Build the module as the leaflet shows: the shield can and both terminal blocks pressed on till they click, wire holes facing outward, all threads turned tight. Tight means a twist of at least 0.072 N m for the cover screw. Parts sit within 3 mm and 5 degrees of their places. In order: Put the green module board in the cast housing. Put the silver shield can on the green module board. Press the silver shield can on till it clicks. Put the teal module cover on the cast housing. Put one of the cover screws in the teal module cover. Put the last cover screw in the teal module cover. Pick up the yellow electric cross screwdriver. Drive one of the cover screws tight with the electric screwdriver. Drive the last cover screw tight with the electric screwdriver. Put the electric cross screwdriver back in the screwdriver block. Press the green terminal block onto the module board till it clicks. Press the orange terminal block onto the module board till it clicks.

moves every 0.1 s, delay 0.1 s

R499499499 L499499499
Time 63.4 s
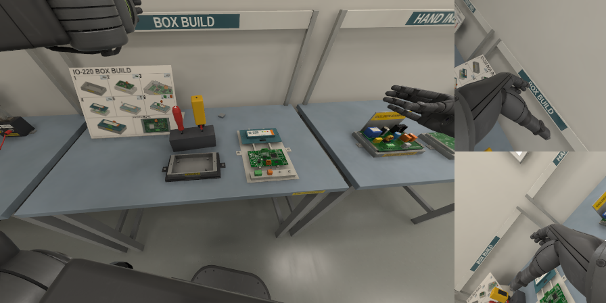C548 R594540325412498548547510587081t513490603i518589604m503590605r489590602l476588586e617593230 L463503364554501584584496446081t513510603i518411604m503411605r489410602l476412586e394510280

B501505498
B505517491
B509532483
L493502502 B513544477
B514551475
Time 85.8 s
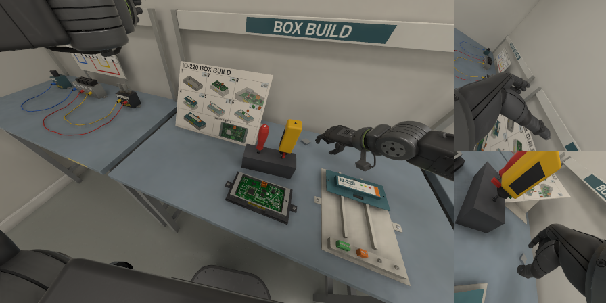C548 R588596342513593533440480578026t512513605i512566605m505536562r491534555l482533550e627544243 L463503364554501584584496446081t513510603i518411604m503411605r489410602l476412586e394510280

R508499490500503500500 B501498510
R507499491 B501499508
R506499492500502500500 B501499506
R504500494 B501499505
R503499495 B501499504
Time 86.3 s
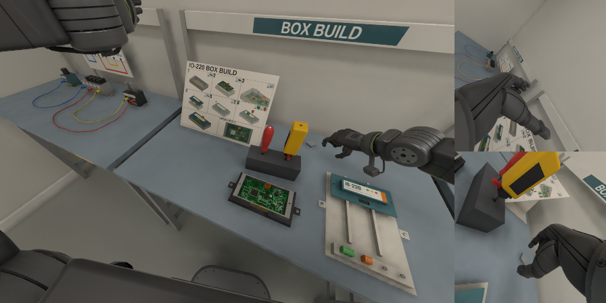C548 R592596338514593533443480580026t512513605i512566605m505536562r491534555l482533550e628546238 L463503364554501584584496446081t513510603i518411604m503411605r489410602l476412586e394510280

R502499496500501499500
hold
hold
hold
hold
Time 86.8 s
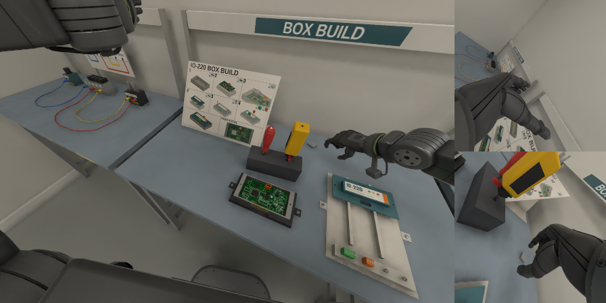C548 R593595337515593533444481581026t512512605i512566605m505536562r491534555l482533550e628546237 L463503364554501584584496446081t513510603i518411604m503411605r489410602l476412586e394510280

hold
Rt500499500i501502500m500500502
Rt500493501i502509501m499502513
Rt500485500i504517500m498517533
Rt500480499i505517500m499537540
Rt500483498i506514498m501548528
Rm502539510
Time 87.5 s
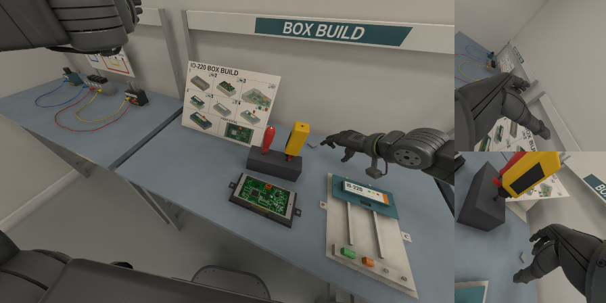C548 R593595337515593533444481581064t512496605i517584606m504560601r491534555l482533550e628546237 L463503364554501584584496446081t513510603i518411604m503411605r489410602l476412586e394510280

Ri502504499
hold
hold
R502496511498500501500t500504501i500499500m500498500
R506494526495501503500t500511501i500493501m500492500
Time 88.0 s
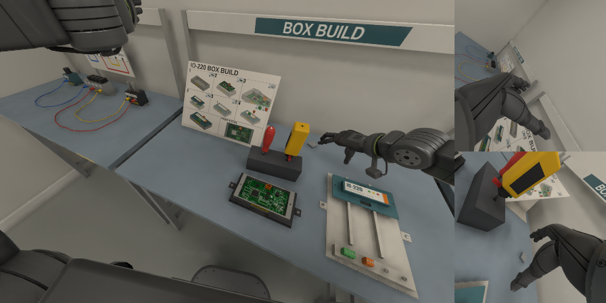C548 R593595337515593533444481581081t512489603i520589604m506589605r491534555l482533550e628546237 L463503364554501584584496446081t513510603i518411604m503411605r489410602l476412586e394510280

R510501544490502505500t500516501i500488501m500487500
R513510557486503507500t500513500i500486500m500487500
R514520563484504508500t500511500i500488500m500487500
R513525563483504508500t500506500i500495500m500495500
R511528556485504507500i500495500m500495500
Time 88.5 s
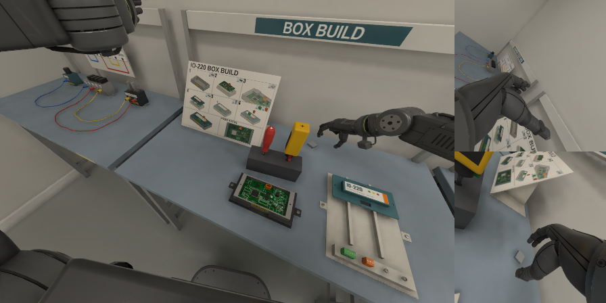C548 R598599356507598516448490585052t512508604i520572605m506572605r491534555l482533550e623544255 L463503364554501584584496446081t513510603i518411604m503411605r489410602l476412586e394510280

R508527546488503506500t500507500i500497500m500499500
R505524534492502504500t500501500i500498500m500498500
R504520524495501502500t500505500i500498500m500498500
R502513513497501501500t500497500i500499500m500499500
hold
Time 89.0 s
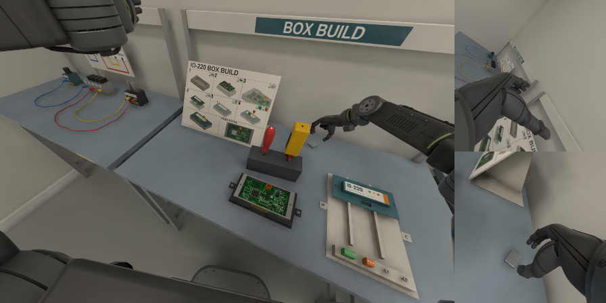C548 R602609372500600500451500587043t512513605i520569605m506569605r491534555l482533550e608552279 L463503363554501584584496446081t513510603i518411604m503411605r489410602l476412586e394510279

R500502501
hold
hold
hold
R496511495501503500500e503500499
R493522492501505500500 Le501500501
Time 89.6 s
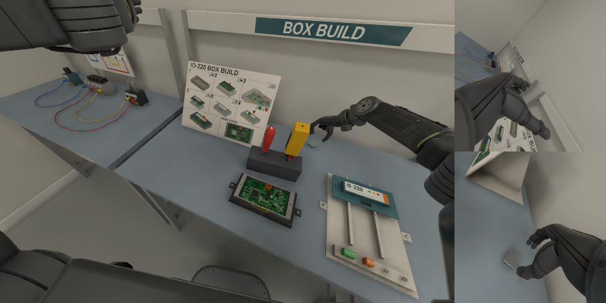C548 R602610373500600500452500588046t512510604i520568605m505569605r491534555l482533550e605554281 L463503363554501584584496446081t513510603i518411604m503411605r489410602l476412586e394510279

R493526492501505500500
R496523495e500507500
R498515498e497506502
R499510499
hold
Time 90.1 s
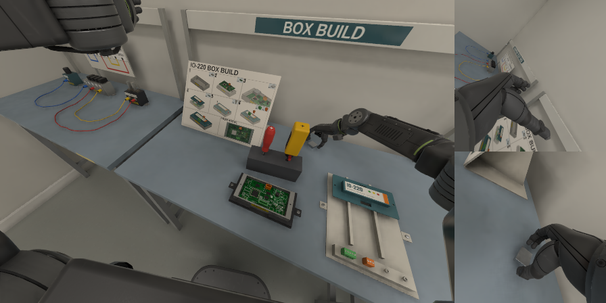C548 R600619372500600501456499590046t512510604i520568605m505569605r491534555l482533550e607556280 L463503363554501584584496446081t513510603i518411604m503411605r489410602l476412586e394510279

hold
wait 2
Rt500505500i500495500m500495500
hold
Rt500505500i500495500
Rt500504500i500495500m500496500
